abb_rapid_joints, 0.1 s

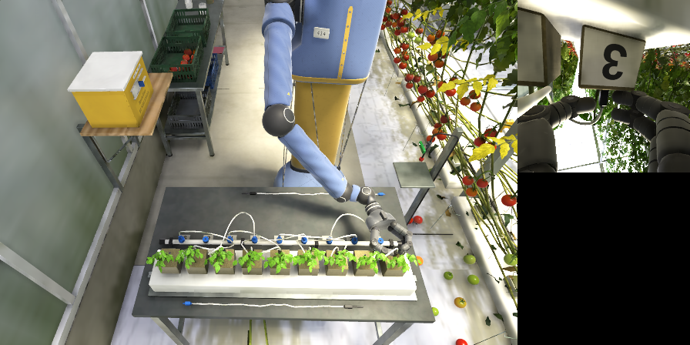R joints 73 -3 -137 73 54 -58 -12, 918 291 960, 92 38 -2, -38 92 -8, 23, tips 0 -24 159, 15 21 160, -15 23 160. Torso joints 858. Base. Camera 1507 -84 2056, -63 -13 -77, -15 99 -4
MoveAbsJ [73.3,-2.8,-136.7,73.2,53.8,-58.5,-11.8], vmax, fine, tool0;
g_MoveTo 23.5;
Set_thumb [0.0,-23.9,158.7];
Set_index [15.2,21.5,159.9];
Set_middle [-15.2,22.7,159.8];
Set_torso [857.7];
Set_base [0.0,0.0,0.0];

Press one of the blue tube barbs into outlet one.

MoveAbsJ [73.3,-2.9,-137.0,73.0,54.4,-58.5,-12.0], vmax, fine, tool0;
g_MoveTo 23.3;
Set_thumb [0.0,-23.7,158.6];
Set_index [15.2,22.5,160.1];
Set_middle [-15.2,22.4,159.9];
Set_base [-0.1,-0.1,0.0];
